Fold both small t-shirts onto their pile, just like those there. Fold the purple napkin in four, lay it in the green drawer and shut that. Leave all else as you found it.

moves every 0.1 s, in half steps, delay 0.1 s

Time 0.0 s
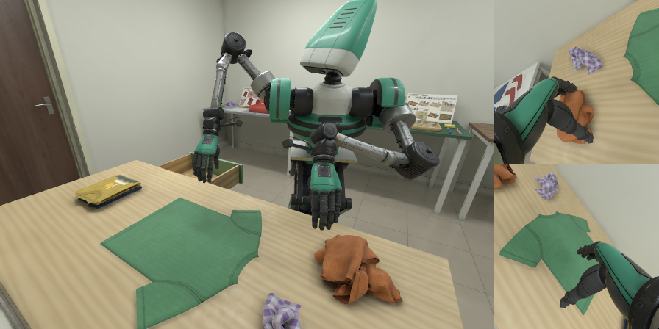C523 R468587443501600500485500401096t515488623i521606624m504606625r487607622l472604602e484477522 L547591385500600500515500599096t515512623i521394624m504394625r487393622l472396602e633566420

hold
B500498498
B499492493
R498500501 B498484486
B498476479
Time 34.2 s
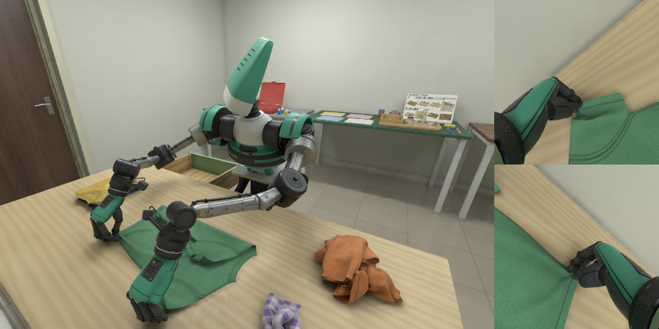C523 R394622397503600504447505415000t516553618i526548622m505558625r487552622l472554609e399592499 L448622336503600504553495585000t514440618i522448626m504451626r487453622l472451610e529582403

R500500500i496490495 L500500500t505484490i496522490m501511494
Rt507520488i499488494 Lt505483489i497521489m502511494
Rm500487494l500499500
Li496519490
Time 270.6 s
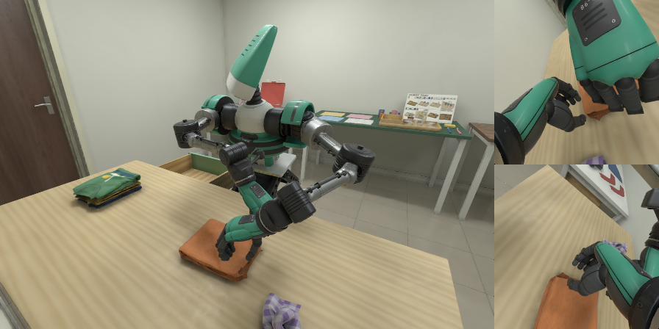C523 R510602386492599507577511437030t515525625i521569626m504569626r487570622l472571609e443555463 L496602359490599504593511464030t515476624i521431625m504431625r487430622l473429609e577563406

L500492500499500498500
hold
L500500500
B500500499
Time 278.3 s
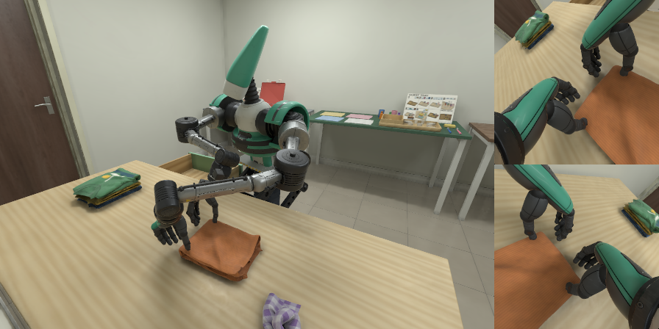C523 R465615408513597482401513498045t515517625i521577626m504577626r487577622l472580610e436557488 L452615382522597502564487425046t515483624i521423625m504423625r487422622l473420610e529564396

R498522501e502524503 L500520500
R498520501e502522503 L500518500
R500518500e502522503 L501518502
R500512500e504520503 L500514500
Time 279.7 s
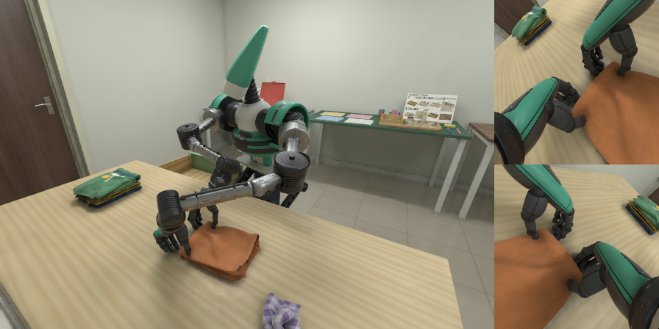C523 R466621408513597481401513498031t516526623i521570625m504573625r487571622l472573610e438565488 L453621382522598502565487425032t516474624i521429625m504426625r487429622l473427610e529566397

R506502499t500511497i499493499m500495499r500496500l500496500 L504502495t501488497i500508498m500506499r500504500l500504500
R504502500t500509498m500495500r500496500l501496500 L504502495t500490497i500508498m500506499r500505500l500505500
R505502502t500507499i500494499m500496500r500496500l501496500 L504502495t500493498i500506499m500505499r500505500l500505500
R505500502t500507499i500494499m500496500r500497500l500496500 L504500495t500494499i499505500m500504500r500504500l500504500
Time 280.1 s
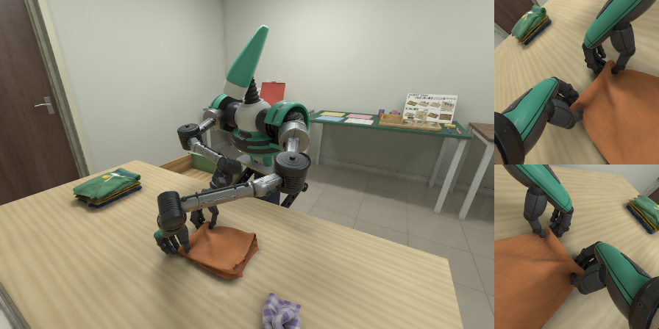C523 R467621408513597481401513498013t516538621i520564624m504567624r488566622l472568610e438565488 L454621381522598502565487425011t517461620i521437623m504433624r487433621l472431610e530566397

R504500500t500507498i500493499m500496500r500497500l500496500 L504500495i499505500m500503500r500503500l500503500
R506500499t500507498i500492499m500496500r500497500 Lt500496499m500503500r500503500l500503500
R507502501t501508497i500491498m500496499r500496500l500497500 L503500498t499497500i500505499m500503500r500503500l500503500
Lt500495498i500506498m500504499r500503500l500503500
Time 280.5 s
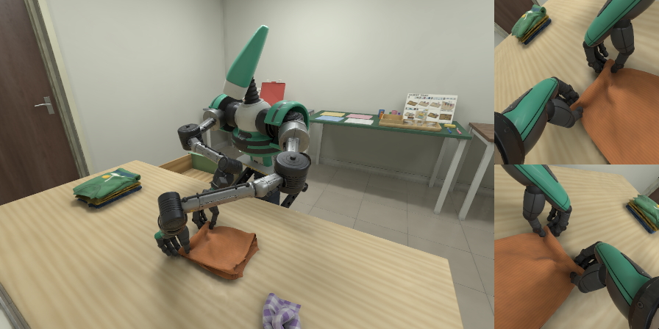C523 R468621408513597481401513498008t516540621i521562624m504563624r488562622l473564610e439565488 L454621381522598502565487425007t517459621i520438624m504436624r487438621l472436610e530566397

Rt501509497i499491497m500497499r500497500l500498500 L502502499t500492497i500508498m500504499
Lt500491497i500508498m500504499r500502500l500502500
Rm500497500l500499500 Lt500491497i500508498
Rt500510497r500499500l500499500 L501500497i500508498m500504499
Ri500490497m501496499 Lt500490496i500509497r500501500l500501500
Rr500498500l500499500 Lm500504499
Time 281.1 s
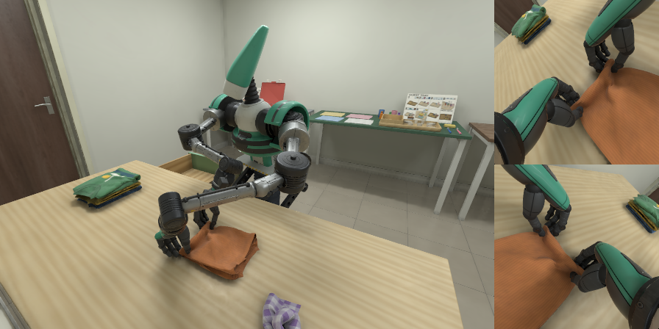C523 R468621408513597481401513498006t516540622i521562625m504561625r487559622l472560610e439565488 L455621380522598502565487425004t517459621i521440625m504439624r487442621l472440610e530566397

Ri499489497l500498500 L500502500r500501500l500501500
Rt500511496m500496499 Lr500501500
Lt500489496l500501500
Rm500496499r500498500 Li499509497r500501500
Ri500489497 Lm500504498
R502500499l500499500 L500500500
R502490499501498502500t501512496i500488497m500495499 L501488497m501504499
R501478497m500495498 L500476496499500503500
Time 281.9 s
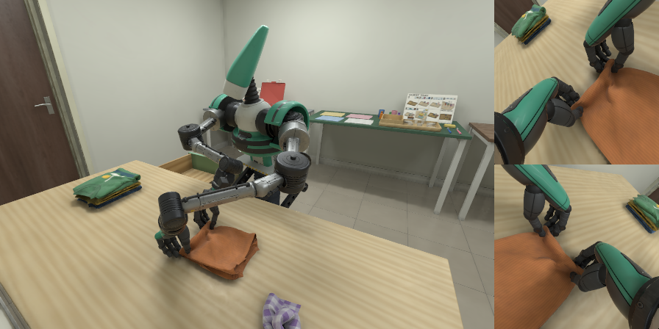C523 R468621408513597481401513498006t516540622i521561625m504560625r487556622l472558610e439565488 L455621380522597502565486425004t517458622i521440625m504440624r487444621l472442610e530566397

R499468498502500503500t501513495i499488496r500498499l500499500 L498468497500498504500t500492497i499508498
R497464499502500503500t500508497i499491497m500497499l500498500 L498464497502498503500t499498499i500505499m500502499e504482495
R499460498502498503500t499503499i499494498m500498500 L498460497502498503500t499499500i500504499r500501500l501501500
R499458498502498503500 L498458497502500503500t499497500i500505499
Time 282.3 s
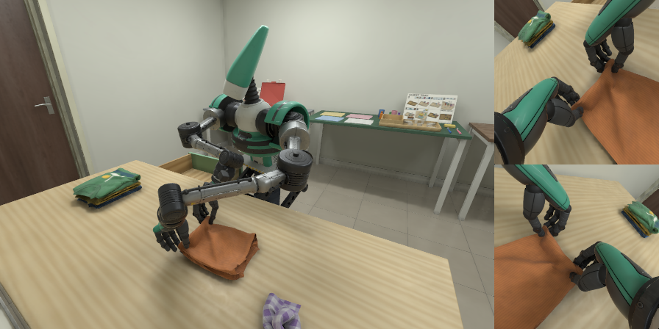C523 R468614407511598483401511497005t516539623i521560626m504559625r487555622l472556610e439562487 L454614379520598502566488426005t517460622i521440625m504440625r487444621l472442610e531563396

R497456499503498505500r500499500e501470497 L497456499503500505500t499497499m500501500
R496454500e502460495 L497454499503498505500t499494498i500506499m500502500
R496450500502500503500e500454496 L497452499503498505500t500492497i499507498m500503499r500501500l500501500
R497450502503498505500e503458496 L496450500t499496499i499505499m500502500
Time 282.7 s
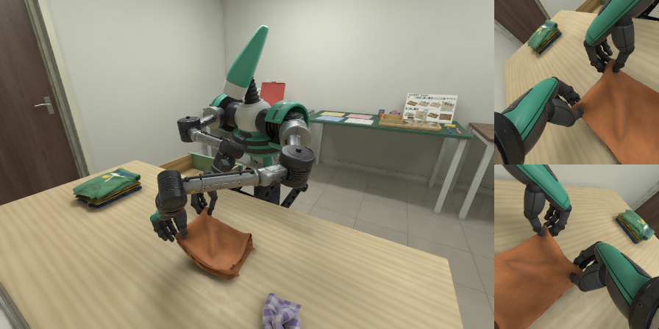C523 R467604407508598484400508496006t516538623i521560625m504559625r487554622l472555610e440556486 L454604379516599504567492426005t517460623i521441625m504440625r487445621l473443610e532560395

R497448502503496505500e504456495 L498448501503498505500t499495498i500505498m500502499
R495444503503496505500e501448502 L498444501504496507500t500493498i500506498m500503499
R494444506502496508500e498450505 L499446503503494505500t500490497i500508498m500504499r500501500l500501500
R491440509502494508500e496444509 L497440506504494507500t500492498i499506498m500503499
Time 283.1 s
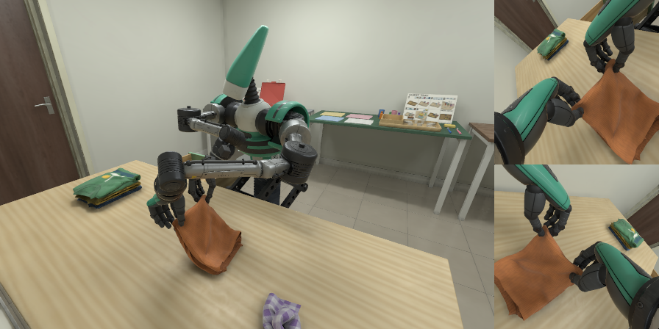C523 R466593408504599487400503494006t516538623i521560625m504559625r487554622l472555610e440546486 L453593379512599507569497427004t516460623i521441625m504441625r487446621l473444610e533557395

R486438512504492507500e492450511 L493440508502492508500t499495498i499505498
R484436516504492507500e492448514 L492438511502492508500t500494498i500506498m500503499r500501500l500501500
R485438518503490510500e492442518 L492438514505492509500t500495498
R481438520503490510500e490448519 L490438515505492509500t500494498
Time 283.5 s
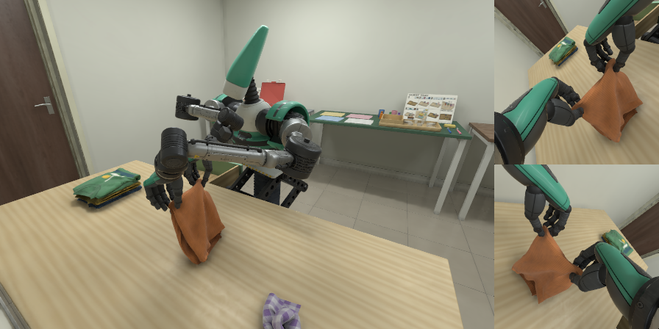C523 R462580410499599489401497488006t516538623i521560625m504559625r487554622l472555610e439535488 L451580381505599509573502431004t516460623i521441625m504441625r487447621l473445610e535554394

R479440519505492509500e490446524 L488442516502490508500t500491498i499507498m500504499e499490498
R475444521504490507500e489446529 L485444518502490508500t499494498i499506498m500503499e505488502
R469450527502484508500 L486450519503484510500e515484498
R461450529500478509500 L485452522503476510500r500501500l500501500e524486498
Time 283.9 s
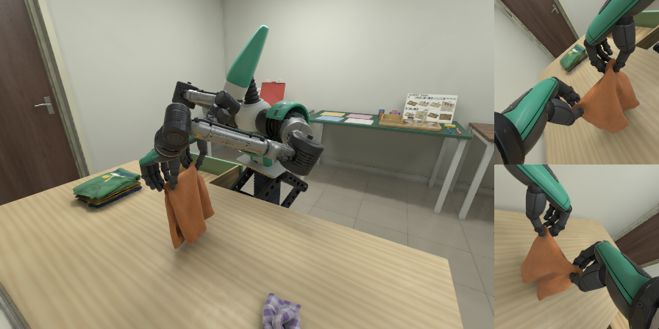C523 R457568415493599491402491480006t516538623i521560625m504559625r487554622l472555610e436523493 L448567385498599512577509437004t516460623i521441626m504442626r487447621l473445610e535551394

R452454534500472509500 L482454526500472509500t500493498i500507498m501504499e522494499
R444454536500472509500t500507498i500493498m500498499 L478454531500472509500t500490497i499508498e518492499
R439456539499472507500t500506498 L471456535500472509500t500493498i499506498m500503499
R437458540499472507500t500508498r500499500 L469460538499472507500t500491497i499507497m500504498
